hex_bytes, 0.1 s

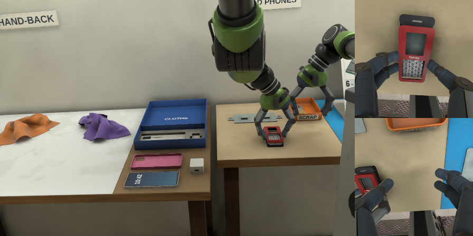R 385 498 1109, 0 100 0, 100 0 -9, 70, tips 0 -44 144, 12 43 145, -12 43 145. L 260 546 1065, 0 100 1, 100 0 -10, 43, tips 0 30 145, 12 -30 146, -12 -31 146. Base. Camera 573, -3 40 92, 100 9 0

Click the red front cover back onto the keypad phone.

8008008008008008007218008008008008008008008008007FF80B81B800800800C62800800800800800800800800800800800800
